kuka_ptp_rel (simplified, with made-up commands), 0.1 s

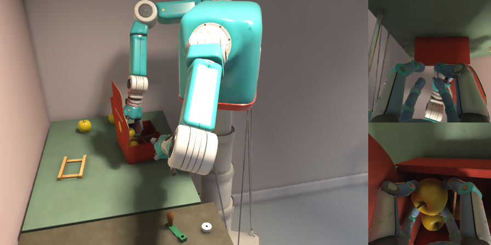R joints 98 2 -128 89 70 -30 -45, 376 22 68, 20 14 -97, -97 19 -18, 51, tips 0 -32 123, 33 0 123, 0 32 123, -32 0 123. L joints -6 68 -66 132 -36 -15 16, 195 170 105, 45 -72 -53, 39 69 -61, 25, tips 0 20 123, 20 0 123, 0 -19 123, -20 0 123. Torso joints 564. Base. Camera -93 1146 733, 18 -87 -46, -98 -20 0

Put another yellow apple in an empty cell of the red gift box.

R: PTP_REL {A1 -0.53, A2 -0.16, A3 -0.23, A4 -0.49, A5 -0.29, A6 0.13, A7 0.00}
R: GRIP(36.2)
L: PTP_REL {A1 0.14, A2 -0.02, A3 -0.14, A4 0.03, A5 0.09, A6 -0.13, A7 -0.06}
L: GRIP(25.9)
